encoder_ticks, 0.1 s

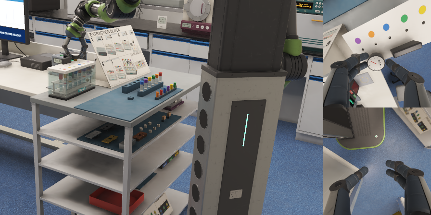R joints 1 -26 85 -1 -98 -1, 151 -223 713, 0 0 -100, 100 0 0, 39, tips 0 -29 145, 12 28 147, -12 28 147. L joints 13 51 38 -40 -93 -86, 700 440 1028, 0 0 -100, -31 95 0, 39, tips 0 28 145, 12 -27 147, -12 -28 147. Torso joints 758. Base. Camera -1176 649 1435, 89 -32 -33, -31 -95 7
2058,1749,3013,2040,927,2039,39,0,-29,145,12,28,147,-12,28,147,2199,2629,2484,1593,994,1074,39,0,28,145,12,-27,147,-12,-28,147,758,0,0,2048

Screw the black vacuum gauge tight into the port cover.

2058,1749,3013,2040,927,2040,40,0,-29,146,12,28,147,-12,28,147,2200,2616,2510,1591,1008,1036,31,0,24,145,12,-22,147,-12,-25,147,758,0,0,2048
